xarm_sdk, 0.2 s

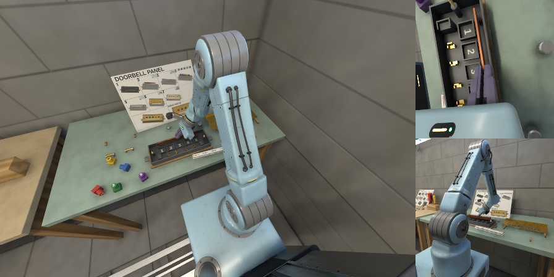R 482 132 61, -1 66 -75, 100 1 0, 3. Base. Camera 9 157 613, 57 -23 -79, -38 -93 0
arm.set_servo_cartesian([481.7, 131.8, 61.3, -179.8, -41.3, 90.3])
arm.set_gripper_position(35)
base.move(0.0, 0.0, 0.0)

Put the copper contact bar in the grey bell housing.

arm.set_servo_cartesian([482.7, 131.4, 60.3, -179.7, -41.2, 90.3])
arm.set_gripper_position(0)
base.move(0.0, 0.1, 0.0)
